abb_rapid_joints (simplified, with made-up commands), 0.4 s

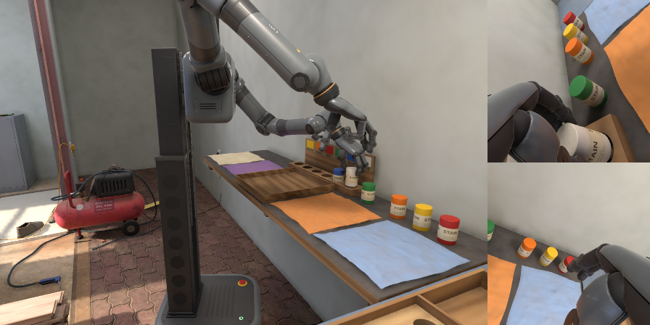R joints 15 138 -52 123 -31 10 151, 442 -416 1056, 0 0 -100, 100 0 0, 96, tips 17 -13 122, 29 106 123, 6 107 125, -13 40 67. L joints 37 14 -52 90 17 -65 10, 584 -76 894, 19 15 -97, -64 77 0, 36, tips 17 -18 124, 26 -72 125, 6 -71 125, -14 -42 56. Torso joints 710. Base. Camera 190 -1204 1218, -2 97 -25, 100 2 -1
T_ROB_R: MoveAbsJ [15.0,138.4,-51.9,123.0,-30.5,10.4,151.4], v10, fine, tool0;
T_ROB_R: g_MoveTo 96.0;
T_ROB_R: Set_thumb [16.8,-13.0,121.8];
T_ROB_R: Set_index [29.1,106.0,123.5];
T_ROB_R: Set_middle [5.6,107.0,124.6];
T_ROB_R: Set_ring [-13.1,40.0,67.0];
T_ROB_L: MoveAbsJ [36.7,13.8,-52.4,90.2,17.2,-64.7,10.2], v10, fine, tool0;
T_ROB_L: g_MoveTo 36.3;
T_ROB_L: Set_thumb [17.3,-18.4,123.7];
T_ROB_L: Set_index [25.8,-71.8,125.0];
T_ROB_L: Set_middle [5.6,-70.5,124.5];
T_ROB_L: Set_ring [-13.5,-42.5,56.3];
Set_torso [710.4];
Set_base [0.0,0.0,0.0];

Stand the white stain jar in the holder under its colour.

T_ROB_R: MoveAbsJ [15.0,138.4,-52.0,123.0,-30.5,10.4,151.4], v10, fine, tool0;
T_ROB_R: Set_thumb [16.8,-12.7,121.9];
T_ROB_R: Set_ring [-13.0,40.0,67.1];
T_ROB_L: MoveAbsJ [36.3,13.9,-52.6,90.0,16.9,-64.2,10.2], v10, fine, tool0;
T_ROB_L: g_MoveTo 21.7;
T_ROB_L: Set_thumb [18.9,-38.5,119.6];
T_ROB_L: Set_index [24.8,-61.3,122.9];
T_ROB_L: Set_middle [5.6,-61.0,121.6];
T_ROB_L: Set_ring [-13.3,-42.0,56.7];
Set_base [-0.2,0.0,0.0];
